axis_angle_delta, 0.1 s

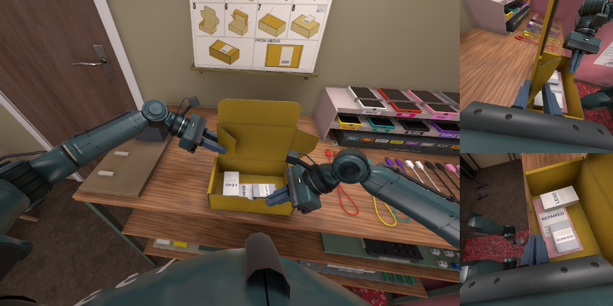R 383 -63 75, -3 64 -76, 100 6 1, 3. L 509 91 139, 5 -86 -50, -100 -6 0, 25. Base. Head 8 45. Camera 110 12 518, 70 10 -71, 14 -99 0

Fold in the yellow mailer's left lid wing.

right position: -0.1 0.1 0.0; rotation: 0.00 0.05 1.00 0.7; gripper: 0.0
left position: 0.5 -0.2 -0.1; rotation: 0.05 -0.61 0.79 0.1; gripper: 1.4
base: 0.0 0.0 0.0
head: 0.1 0.0
